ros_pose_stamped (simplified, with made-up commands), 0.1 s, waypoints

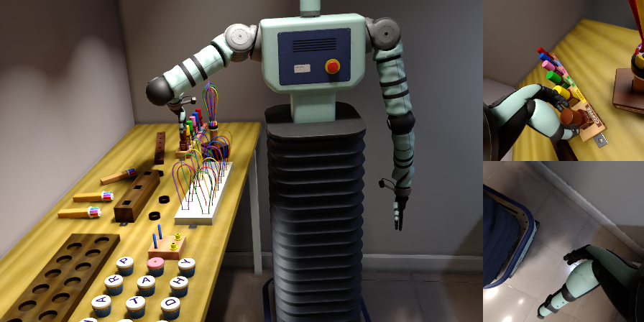R 55 -335 555, -67 24 -70, 64 -27 -72, 81, tips 13 -10 103, 18 89 104, 3 90 105. L 246 484 925, -20 0 -98, -98 0 20, 35, tips 13 -15 105, 20 -63 105, 5 -64 105. Base. Camera -1761 231 1588, 93 1 -37, -1 -100 -6
right_pose: {position: {x: 0.0554, y: -0.3346, z: 0.5549}, orientation: {x: -0.765, y: -0.514, z: 0.229, w: 0.314}}
right_gripper: {position: 0.0806}
right_thumb: {thumb_x: 0.0126, thumb_y: -0.0104, thumb_z: 0.1033}
right_index: {index_x: 0.0178, index_y: 0.0890, index_z: 0.1043}
right_middle: {middle_x: 0.0034, middle_y: 0.0897, middle_z: 0.1053}
left_pose: {position: {x: 0.2459, y: 0.4841, z: 0.9251}, orientation: {x: 0.705, y: -0.702, z: -0.069, w: 0.071}}
left_gripper: {position: 0.0355}
left_thumb: {thumb_x: 0.0127, thumb_y: -0.0152, thumb_z: 0.1046}
left_index: {index_x: 0.0202, index_y: -0.0629, index_z: 0.1051}
left_middle: {middle_x: 0.0049, middle_y: -0.0637, middle_z: 0.1055}
base: {forward: 0.0000, left: 0.0000, turn_left: 0.000}

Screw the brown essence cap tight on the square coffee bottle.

right_pose: {position: {x: 0.0558, y: -0.3343, z: 0.5550}, orientation: {x: -0.764, y: -0.514, z: 0.230, w: 0.315}}
right_thumb: {thumb_x: 0.0126, thumb_y: -0.0103, thumb_z: 0.1033}
right_middle: {middle_x: 0.0034, middle_y: 0.0896, middle_z: 0.1053}
left_pose: {position: {x: 0.2456, y: 0.4842, z: 0.9254}, orientation: {x: 0.705, y: -0.703, z: -0.069, w: 0.071}}
left_gripper: {position: 0.0291}
left_thumb: {thumb_x: 0.0127, thumb_y: -0.0191, thumb_z: 0.1046}
left_index: {index_x: 0.0202, index_y: -0.0580, index_z: 0.1051}
left_middle: {middle_x: 0.0049, middle_y: -0.0597, middle_z: 0.1055}
base: {forward: -0.0003, left: -0.0002, turn_left: 0.000}
